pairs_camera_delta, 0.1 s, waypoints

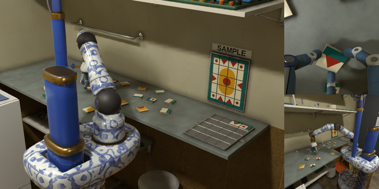R -307 -53 2153, 0 92 39, 61 -31 73, 51, tips 0 -30 146, 31 17 146, -30 17 146. Base. Camera 838, 1 -92 -39

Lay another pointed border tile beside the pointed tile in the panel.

position x=+117 y=+10 z=-63 rotation rx=+0.3 ry=+14.5 rz=+4.6 grip=-15 thumb thumb_x=+0 thumb_y=+4 thumb_z=-1 index index_x=-9 index_y=-5 index_z=-3 middle middle_x=+11 middle_y=-5 middle_z=-3 | base forward=+0 left=+0 turn_left=+0.0
